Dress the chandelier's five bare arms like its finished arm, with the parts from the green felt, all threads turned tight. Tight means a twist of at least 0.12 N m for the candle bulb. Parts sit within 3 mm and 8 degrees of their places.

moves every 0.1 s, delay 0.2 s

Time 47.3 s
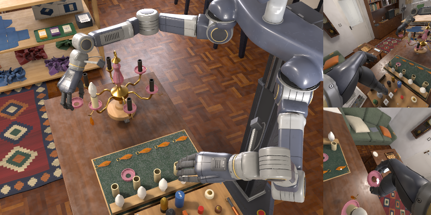C546 R412741492499600500451499413050t515515624i524579626m506579625r490542556l478542551e484696563 L526698382487591540599516495096t515512623i521394624m504394625r487393622l472396602e592720383

R498499551501498499500
R501503550e509501521
R504505550500499500500
R505507551500499500500
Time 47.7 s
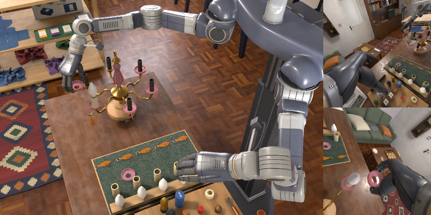C546 R410740514500600500453500412050t515515624i524579626m506579625r490542556l478542551e487697573 L526698383487591540599516495096t515512623i521394624m504394625r487393622l472396602e592720383

R505509550500499500500
R504511545500499500500
R503512537e507504509
R503511524
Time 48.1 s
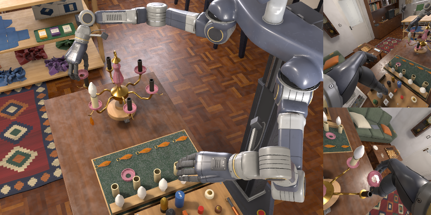C546 R411744537500600500454500411050t515515624i524579626m506579625r490542556l478542551e493700583 L526698383487591540599516494096t515512623i521394624m504394625r487393622l472396602e592720383

R502509513
R502505504
hold
Rt502515498r500501500
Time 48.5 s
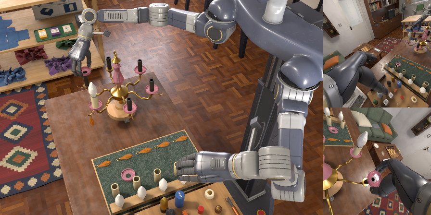C546 R411748546500600500454500411050t515515624i524579626m506579625r490542556l478542551e496702587 L526698383487591540599516495096t515512623i521394624m504394625r487393622l472396602e592720383

hold
hold
hold
hold
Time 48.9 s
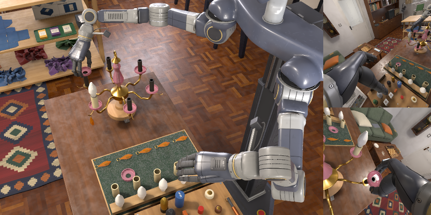C546 R412749546500600500454500411050t515515625i524579626m506579625r490543556l478542551e496702587 L526698383487591540599516495096t515512623i521394624m504394625r487393622l472396602e592720383

R501499499
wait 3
R501502499500499501500
R500504499
R500504499
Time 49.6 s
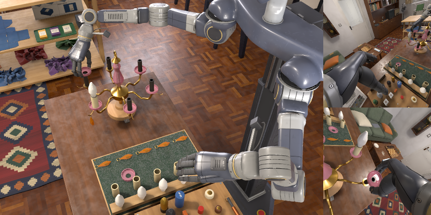C546 R411749546500600500454500411050t515515625i524579626m506579625r490543556l478542551e496702587 L526698383487591540599516495096t515512623i521394624m504394625r487393622l472396602e592720383

R501504500
R501504500
R501503500
hold
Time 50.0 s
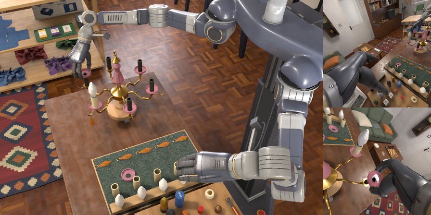C546 R411751546499600500455500411050t515515625i524579626m506579625r490543556l478542551e495703586 L526698383487591540599516495096t515512623i521394624m504394625r487393622l472396602e592720383

hold
R502499500
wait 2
R501503500
R501508500
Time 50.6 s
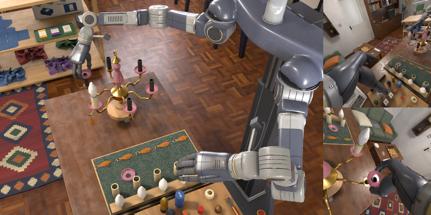C546 R411752546499600500455500411050t515515625i524579626m506579625r490543556l478542551e496704586 L526698383487591540599516495096t515512623i521394624m504394625r487393622l472396602e592720383

R501515500
R502520500
R502522500
R501522501t500512498i499494499m500495499
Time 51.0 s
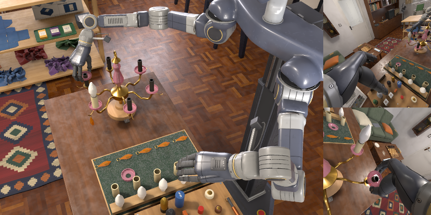C546 R411756546499600500455500411050t515515625i524579626m506579625r490543556l478542551e496706585 L526698383487591540599516495096t515512623i521394624m504394625r487393622l472396602e592720383

R501516500t500504500i500498500m500498500e500504496
R501510500t500499500i500501500m500501500
Rt500498500i500502500m500502500
Rt500497500i500504500m500503500
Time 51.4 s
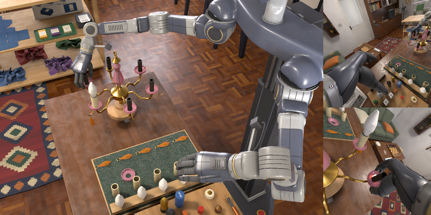C546 R411765545499600500455500411051t515514624i524580625m506580625r490543556l478542551e496710584 L526698383487591540599516495096t515512623i521394624m504394625r487393622l472396602e592720383

Rt500496500i500504500m500504500
Rt500493500i500506500m500506500r500498503l500498504
Rt500495500l500499503
Rr500498507l501498505
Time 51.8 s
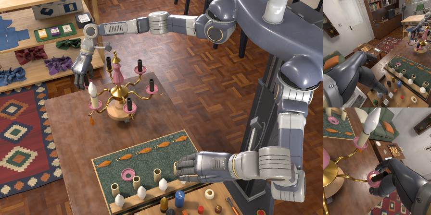C546 R411766546499600500455500411058t515511625i524584626m506583625r490543556l478542551e496710584 L526698383487591540599516495096t515512623i521394624m504394625r487393622l472396602e592720383

Rr500500504l500500503
R502493500r500500503l500500503
R502485500r500500502l500500502
R501473500
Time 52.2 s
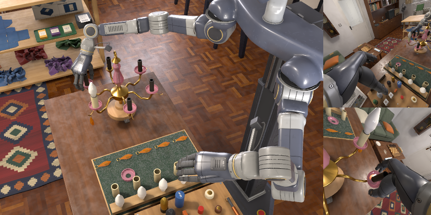C546 R411766546499600500455500411067t515506625i524588626m506587625r490541562l478540556e496710584 L526698383487591540599516495096t515512623i521394624m504394625r487393622l472396602e592720383

R501464500t500499500i500502500m500502500r500500502l501500501
R502464500r500500502l501500501
R501470497i500501500
R498480486500501500500r500499501l500499501e494488494
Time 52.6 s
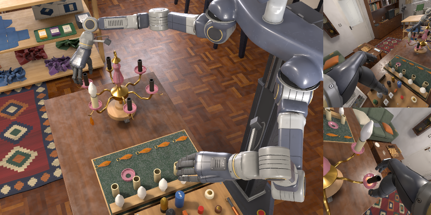C546 R411756546499600500455500411068t515505625i524588626m506588625r490541564l478540558e496706586 L526698383487591540599516495096t515512623i521394624m504394625r487393622l472396602e592720383

R496489473e491491488
R493493460500502500500e488494481
R491495451500504500500e485494475
R491496448500505500500
